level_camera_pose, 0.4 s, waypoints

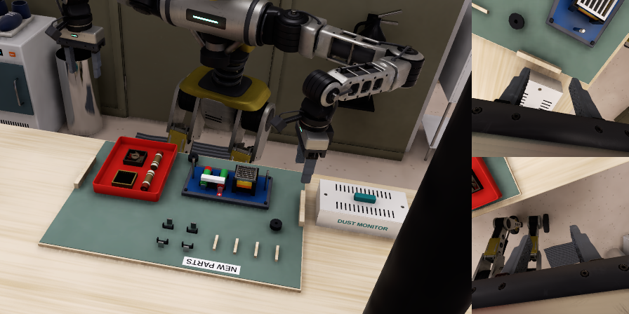R -352 590 1082, 0 100 0, -97 0 24, 60. L 210 648 802, 0 100 -1, -6 1 100, 62. Camera 1614, 5 62 79, 100 -8 0
R412647521500600500403500524060 L552662451500600499494501600062

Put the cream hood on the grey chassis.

L574663448500600499427500568062
